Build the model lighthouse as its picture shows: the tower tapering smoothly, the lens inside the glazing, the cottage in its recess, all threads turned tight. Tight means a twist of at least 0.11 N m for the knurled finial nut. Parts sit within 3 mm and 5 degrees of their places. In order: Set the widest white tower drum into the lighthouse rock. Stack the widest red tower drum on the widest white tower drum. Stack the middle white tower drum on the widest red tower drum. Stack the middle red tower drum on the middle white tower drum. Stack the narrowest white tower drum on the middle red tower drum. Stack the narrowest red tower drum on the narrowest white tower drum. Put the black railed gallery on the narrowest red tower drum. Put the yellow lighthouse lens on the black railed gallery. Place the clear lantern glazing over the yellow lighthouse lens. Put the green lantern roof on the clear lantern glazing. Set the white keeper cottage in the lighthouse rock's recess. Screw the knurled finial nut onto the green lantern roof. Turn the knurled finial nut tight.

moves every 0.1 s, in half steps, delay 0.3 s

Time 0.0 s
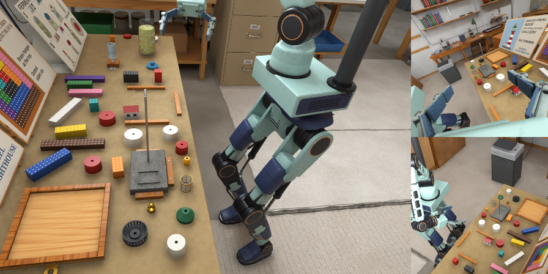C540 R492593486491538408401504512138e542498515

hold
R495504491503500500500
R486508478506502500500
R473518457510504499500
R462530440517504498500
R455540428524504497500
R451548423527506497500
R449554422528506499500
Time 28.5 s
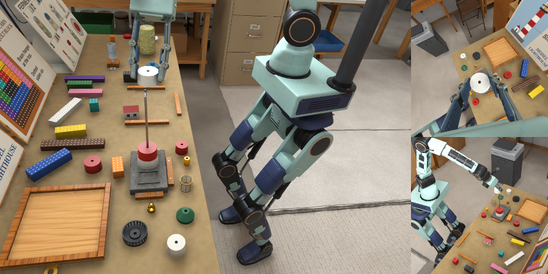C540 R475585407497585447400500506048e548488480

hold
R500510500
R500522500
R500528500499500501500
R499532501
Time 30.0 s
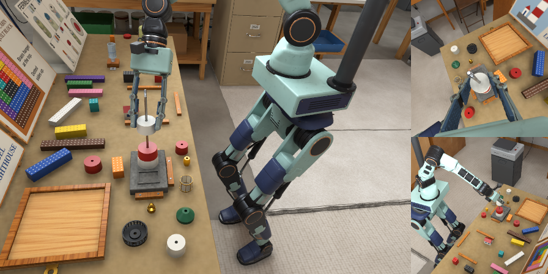C540 R474621404497584445400500506048e524501483

R500514500e492508500
R500504500e499502499
Re500498500
hold
R500500500500500500517
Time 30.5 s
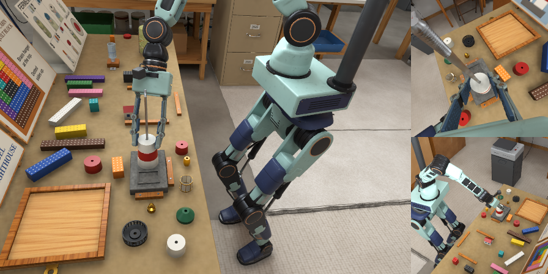C540 R474634404496584445400500506048e515509484

hold
hold
hold
R501498501
R501488510
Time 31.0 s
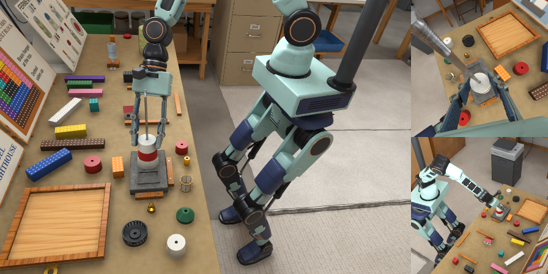C540 R474634404496584445400500506055e515509484

R499476517500502500500
R491468529500510500500
R478464541500520500500
R456468547500526500500
R438476545500530500500
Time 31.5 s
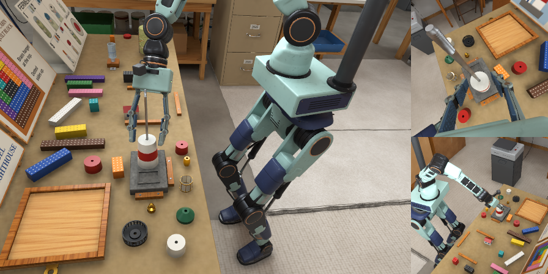C540 R474632406496584445400500507065e518507485

R423492525499530499500
R416510505500530500500
R419532481500532500500
R427544463499532501500
R438554454499534501500
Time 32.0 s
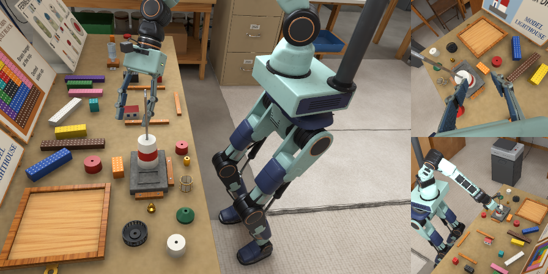C540 R461625416483583448405500531065e523502487

R450558450500534503500
R463556455501532501500
R471552461501530501500
R480540472500524503500
R488528484500516503500
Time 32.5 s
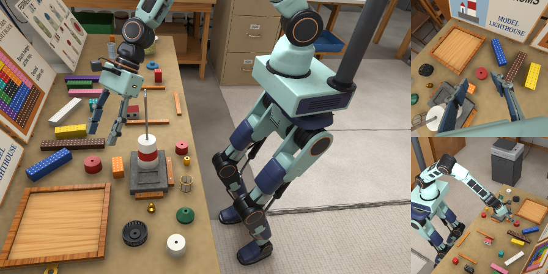C540 R442637407468583455419501558065e511513474

R493514493
R499504496500502500500
hold
hold
R500510500
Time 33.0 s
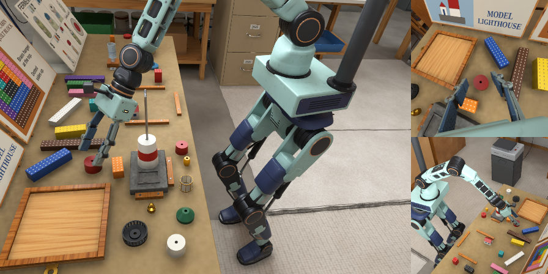C540 R437646401460583462431500572065e507520464

R499520499
R496526498
R496524498
R499524499
R499520499
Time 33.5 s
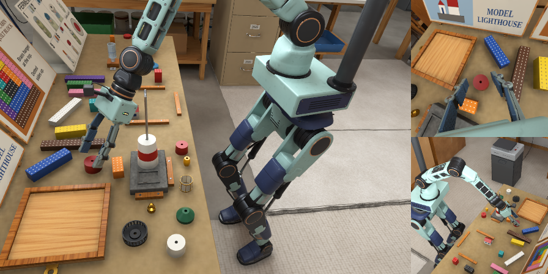C540 R437649401460583462431500572065e506522464

R499512499
hold
R500498500
R500498500500500500470
hold
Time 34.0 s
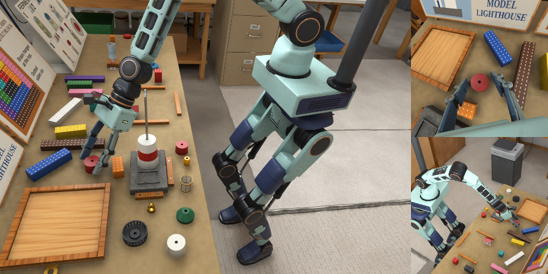C540 R436654400460583462431500572065e503526465

hold
hold
hold
hold
hold
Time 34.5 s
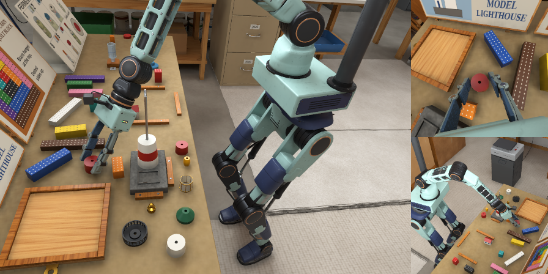C540 R436654400460583462431500572046e503526465

hold
R503484500500498500500
R506466500500494500500
R513446499500490500500
R520432498500484500500
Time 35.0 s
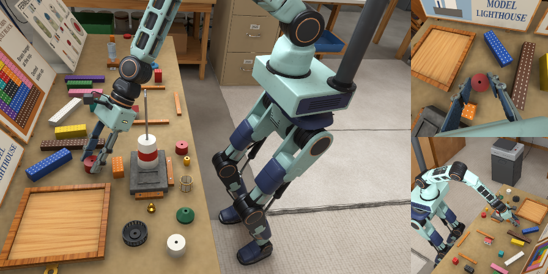C540 R436654400460583462431500572046e503526465

R526416499500480500500
R530406497500476500500e553438509
R529400496501472499500e555442510
R529400496501472499500e555448510
R528400499501472499500
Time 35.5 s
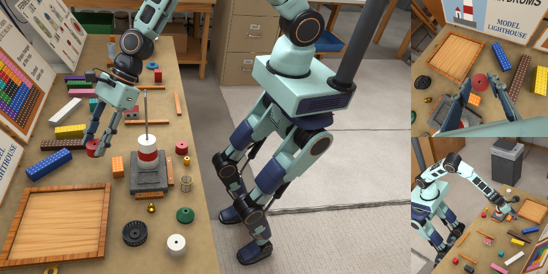C540 R442632400466583455420499560046e515511467

R531398499499472499500
R535400503499472499500
R542406505500472500500
R555412507500470500500
R567422512501472499500
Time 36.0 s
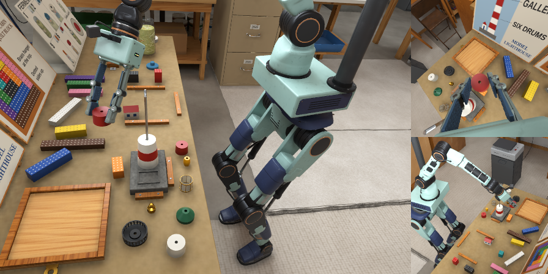C540 R449608400478583449408500540046e527500469

R577440514500474497500
R579460513500474497500
R562480509499480499500
R544494507499486499500
R521502503
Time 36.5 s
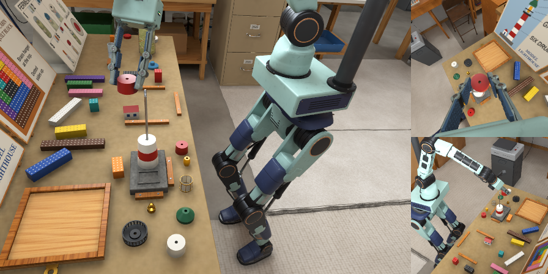C540 R466587403491583445401499515046e543490474

R506502500501498499500
hold
hold
R499510501
R499520501
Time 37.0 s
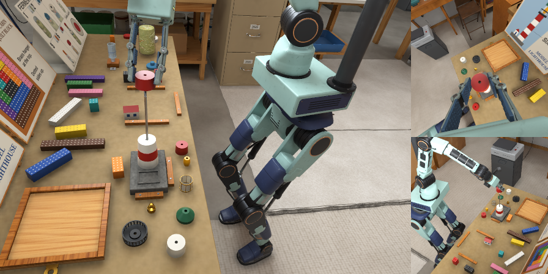C540 R474586404496583445400500507046e549488476

R499526501
R500526500
R500538500
R500556500
R500576500
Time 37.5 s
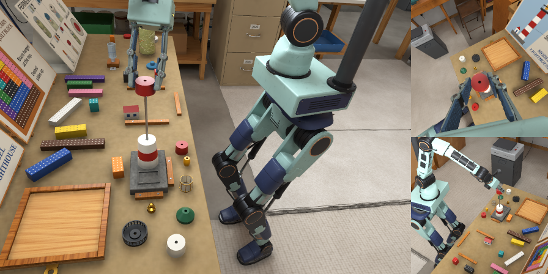C540 R474590404496583445400500507046e547488476

R500586500
R499590501
R499590501e438536512
R500580500
R500564500
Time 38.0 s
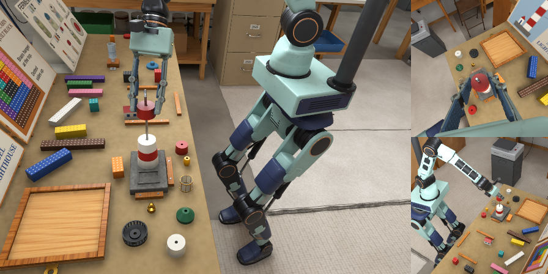C540 R474609404497583445400500507046e537493475

R500544500
R500526500
R500512500
hold
hold
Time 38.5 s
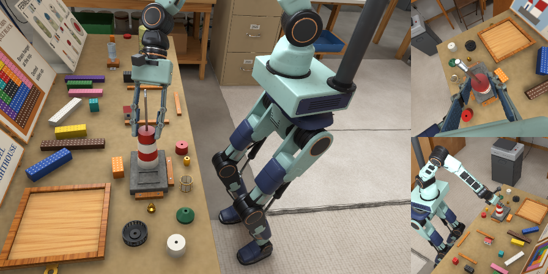C540 R474627404496583445400500507046e523502478

R500500500
hold
hold
hold
R500502500500500500515
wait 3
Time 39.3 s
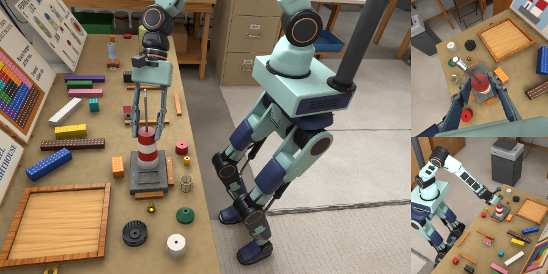C540 R474627404496583445400500507046e523502478

R500498500
hold
R500496503
R501488510
R501476513500498500500
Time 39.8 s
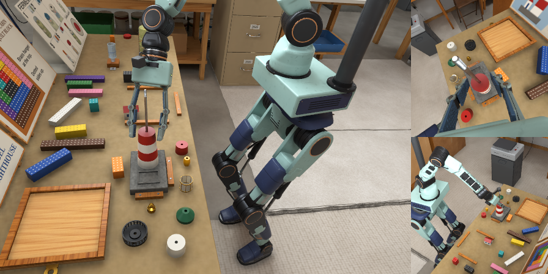C540 R474627404496583445400500507061e523502478

R501466501500494500500
R502456482500488500500
R504444456500482500500
R505440437500478500500
R509448420500476500500
